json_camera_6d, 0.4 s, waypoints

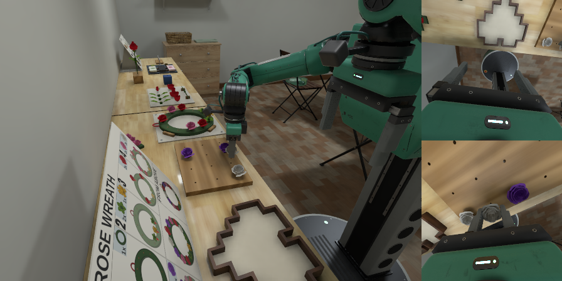R 74 36 823, -2 86 51, 6 -51 86, 39. L 235 -4 391, -1 86 51, -22 -50 84, 110. Camera 520, 1 -86 -51
{"right": {"position": [0.074, 0.036, 0.823], "rotation": [-0.998, -0.043, 0.041, 0.057, -0.509, 0.859], "gripper": 0.039}, "left": {"position": [0.235, -0.004, 0.391], "rotation": [-0.975, 0.107, -0.193, -0.220, -0.497, 0.839], "gripper": 0.110}}

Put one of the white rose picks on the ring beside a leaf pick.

{"right": {"position": [0.054, -0.038, 0.849], "rotation": [-0.998, -0.043, 0.042, 0.058, -0.511, 0.858], "gripper": 0.035}, "left": {"position": [0.235, -0.003, 0.391], "rotation": [-0.975, 0.106, -0.193, -0.220, -0.497, 0.839], "gripper": 0.110}}
